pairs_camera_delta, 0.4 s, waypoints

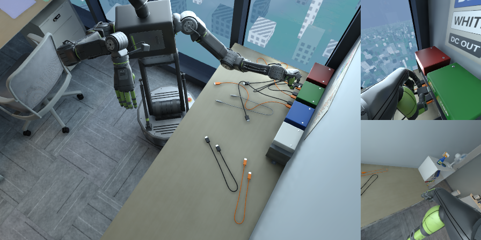R -192 -108 1191, 8 44 89, 10 89 -45, 96, tips 15 -12 123, 21 106 124, 4 106 125, -13 107 122, -28 104 102. L 626 -188 1577, 44 62 65, -57 75 -33, 7, tips 17 -31 107, 19 -61 109, 7 -45 62, -10 -43 56, -22 -42 51. Base. Camera 1526, -8 -44 -89

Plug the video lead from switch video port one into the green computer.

R: position x=+0 y=+0 z=+0 rotation rx=+0.1 ry=+0.0 rz=+0.0 | L: position x=+2 y=+1 z=+0 grip=-7 thumb thumb_x=+2 thumb_y=-19 thumb_z=-10 index index_x=+3 index_y=+20 index_z=-13 middle middle_x=+0 middle_y=+0 middle_z=+0 ring ring_x=+0 ring_y=+0 ring_z=+0 little little_x=+1 little_y=+1 little_z=+0 | base forward=+0 left=+0 turn_left=+0.0
